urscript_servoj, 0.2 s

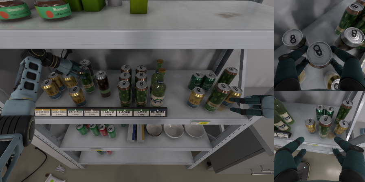R joints -7 35 44 137 60 -99 87, 417 -402 208, 70 9 -71, 14 -99 0, 75, tips 19 -46 131, 19 46 131, -19 46 131, -19 -45 131. L joints 57 27 -9 55 59 -85 39, 685 304 155, 47 -51 -72, -74 -68 0, 53, tips 19 34 131, 19 -35 131, -19 -35 131, -19 35 131. Torso joints 934. Base. Head 0 45. Camera 137 1 556, 70 0 -71, 0 -100 0
servoj([-0.1187, 0.6108, 0.7720, 2.3916, 1.0432, -1.7245, 1.5165]) # right
rq_move(83) # right
set_thumb([0.019, -0.046, 0.131]) # right
set_index([0.019, 0.046, 0.131]) # right
set_middle([-0.019, 0.046, 0.131]) # right
set_ring([-0.019, -0.045, 0.131]) # right
servoj([0.9923, 0.4730, -0.1557, 0.9562, 1.0339, -1.4787, 0.6734]) # left
rq_move(135) # left
set_thumb([0.019, 0.034, 0.131]) # left
set_index([0.019, -0.035, 0.131]) # left
set_middle([-0.019, -0.035, 0.131]) # left
set_ring([-0.019, 0.035, 0.131]) # left
set_torso([0.934])
set_base([0.000, 0.000, 0.0000])
set_head([-0.0006, 0.7865])

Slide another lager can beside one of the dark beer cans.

servoj([-0.1201, 0.6092, 0.7737, 2.3916, 1.0434, -1.7239, 1.5145]) # right
set_index([0.019, 0.045, 0.131]) # right
servoj([0.9735, 0.4287, -0.1803, 1.0137, 0.9781, -1.4247, 0.7876]) # left
rq_move(169) # left
set_thumb([0.019, 0.018, 0.128]) # left
set_index([0.019, -0.008, 0.124]) # left
set_middle([-0.019, -0.009, 0.124]) # left
set_ring([-0.019, 0.009, 0.124]) # left
set_base([0.000, 0.000, 0.0003])
set_head([0.0006, 0.7861])
